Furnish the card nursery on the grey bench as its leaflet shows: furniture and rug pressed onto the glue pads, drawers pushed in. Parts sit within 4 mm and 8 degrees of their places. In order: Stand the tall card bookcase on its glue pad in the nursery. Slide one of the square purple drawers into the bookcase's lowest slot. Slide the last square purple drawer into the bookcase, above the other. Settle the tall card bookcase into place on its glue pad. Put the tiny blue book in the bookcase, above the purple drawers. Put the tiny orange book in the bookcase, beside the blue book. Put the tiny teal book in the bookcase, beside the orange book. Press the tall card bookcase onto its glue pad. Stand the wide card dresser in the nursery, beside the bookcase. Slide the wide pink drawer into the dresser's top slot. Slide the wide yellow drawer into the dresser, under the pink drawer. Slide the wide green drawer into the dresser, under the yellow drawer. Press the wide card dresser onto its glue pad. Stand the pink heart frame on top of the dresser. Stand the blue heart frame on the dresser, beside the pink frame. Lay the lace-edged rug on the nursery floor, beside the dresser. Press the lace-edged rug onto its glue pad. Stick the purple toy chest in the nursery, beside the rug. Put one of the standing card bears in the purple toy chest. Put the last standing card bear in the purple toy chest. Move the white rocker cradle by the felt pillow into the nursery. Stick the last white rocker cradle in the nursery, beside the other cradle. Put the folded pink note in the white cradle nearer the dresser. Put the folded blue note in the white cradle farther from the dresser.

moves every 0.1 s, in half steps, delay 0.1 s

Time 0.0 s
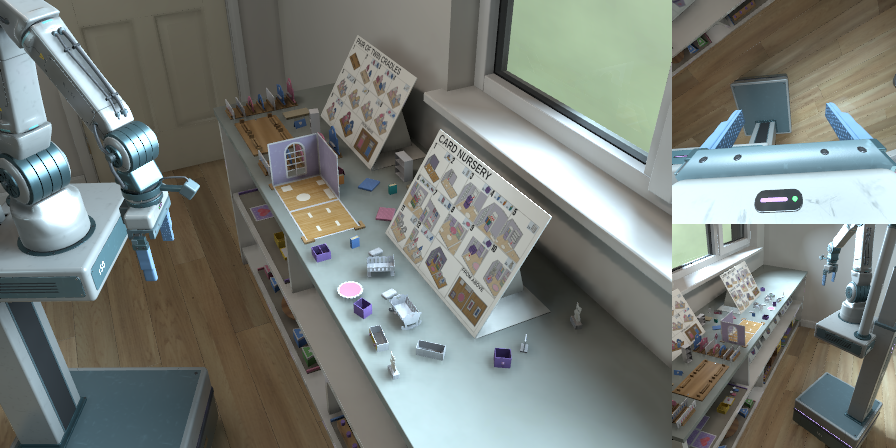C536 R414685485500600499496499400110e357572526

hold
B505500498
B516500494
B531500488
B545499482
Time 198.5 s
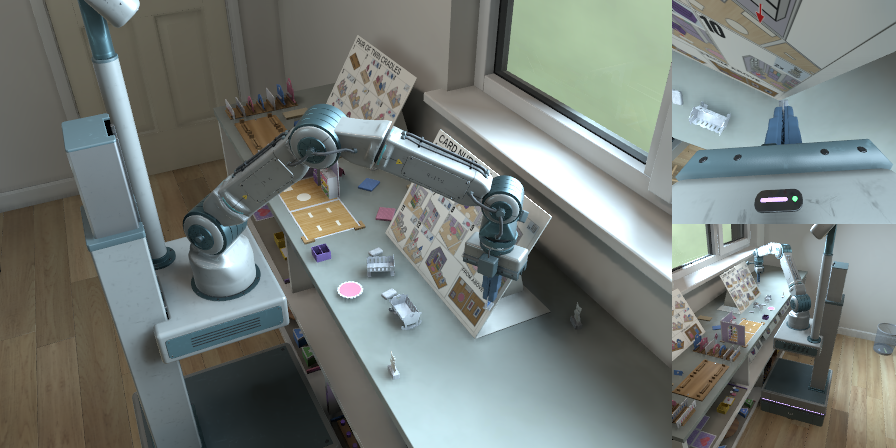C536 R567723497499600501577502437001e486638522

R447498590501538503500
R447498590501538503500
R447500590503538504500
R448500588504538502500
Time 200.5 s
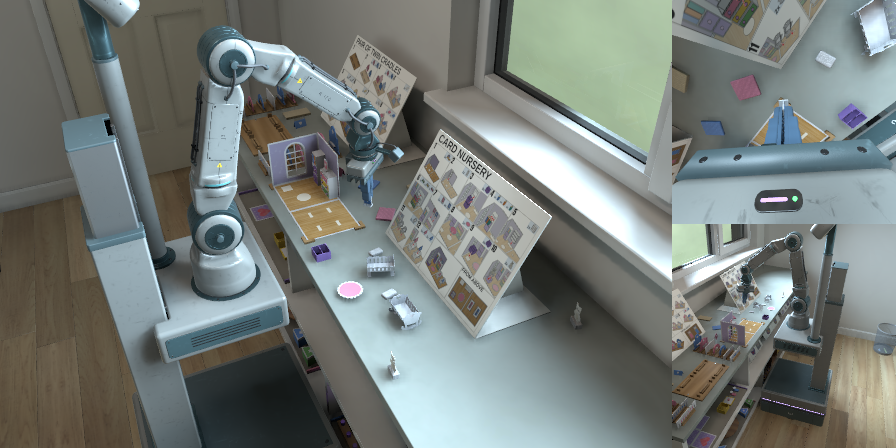C536 R511723594505599509449510415001e443615555

R450498587503538499500
R450500587503538499500
R449500589503538499500
R452500588501538498500
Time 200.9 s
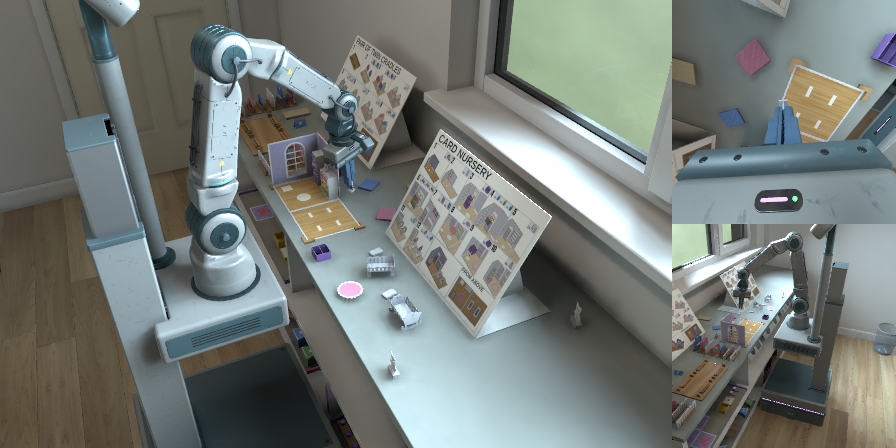C536 R499723613509599509427512433001e442615559

R451500585501538498500
R453500582502536496500
R462500564503530499500
R475500546503520499500
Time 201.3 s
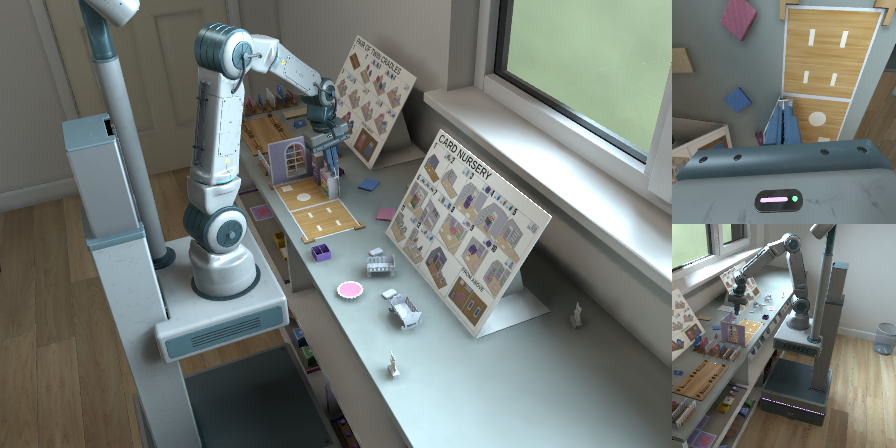C536 R489723632513599507412514455001e443616566

R486500524500510500500
R496498509500504500500
hold
R501500498
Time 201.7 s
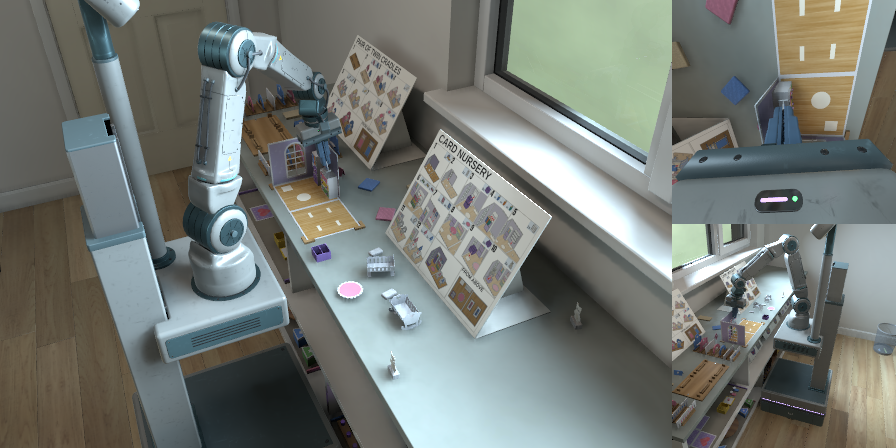C536 R487723636513599506409514462001e443617568

R500502500
R506508501
R511516501501502498500
R511518501
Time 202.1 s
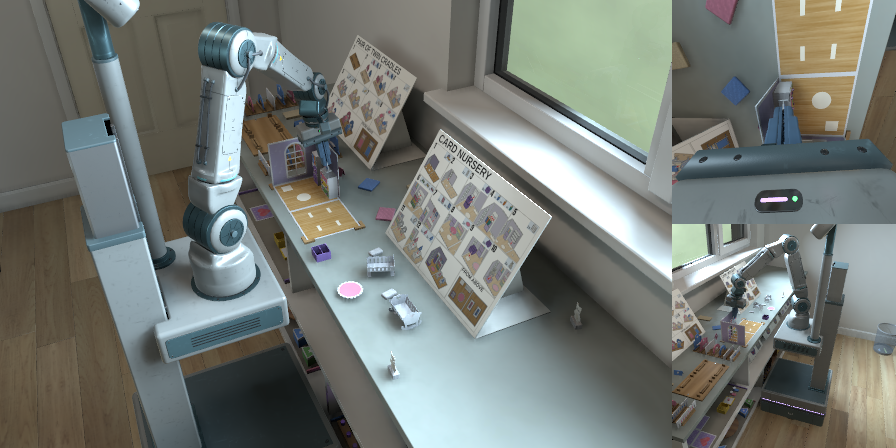C536 R487724636513599507409515462001e444617569

R503514499
hold
R500502500
hold
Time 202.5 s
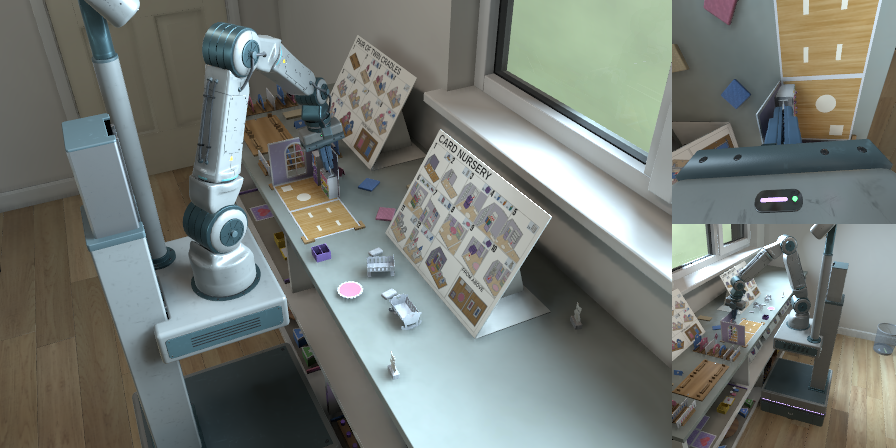C536 R488727636514599507409515463001e445618570

hold
R500498500500500500510
R500500500500500500507
R500500500
hold
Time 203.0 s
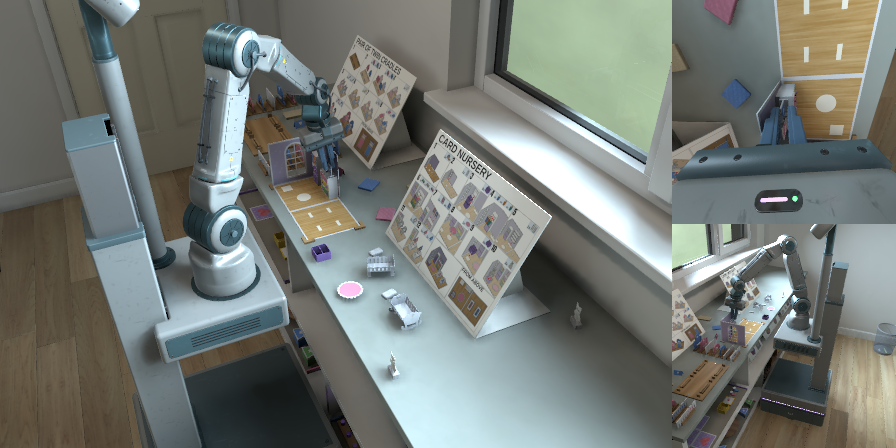C536 R488727636514599507409515463007e445618570

R500496500
R498486499
R496472498
R495464497
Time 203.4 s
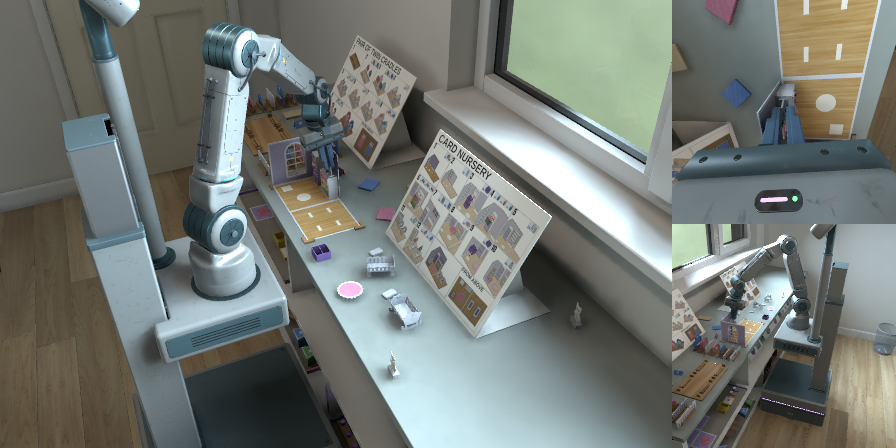C536 R488725636514599507409515462007e443617568

R495466497
R498480499
hold
R500500500
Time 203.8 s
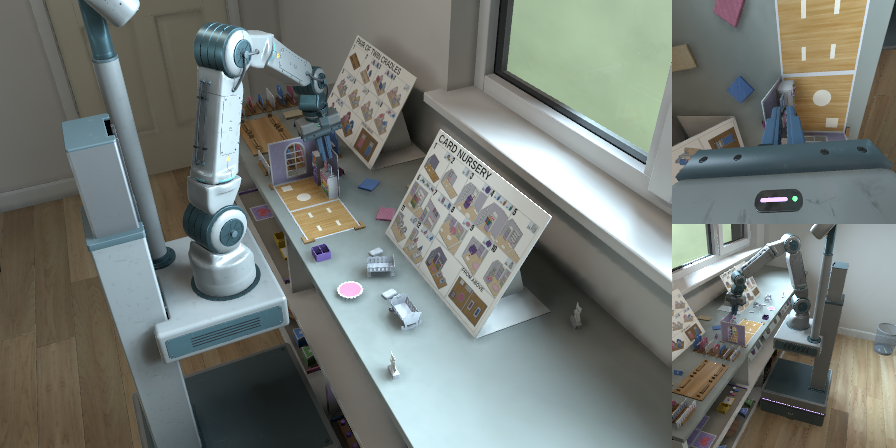C536 R487719636514599507409515463007e441616566

hold
R500500496
R503498477500498500500
R506494452499496502500
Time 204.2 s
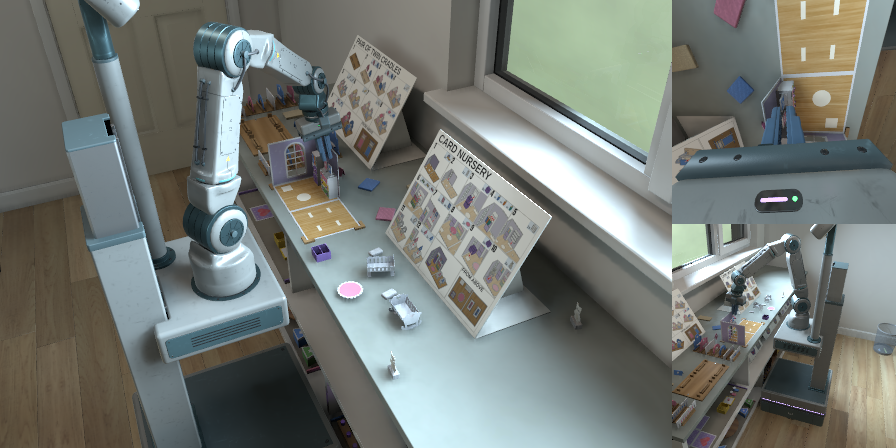C536 R487719634514599507409515462007e441616565

R509494427499490502500
R512498408499484502540
R511506401499476502540
R510514402498468504540
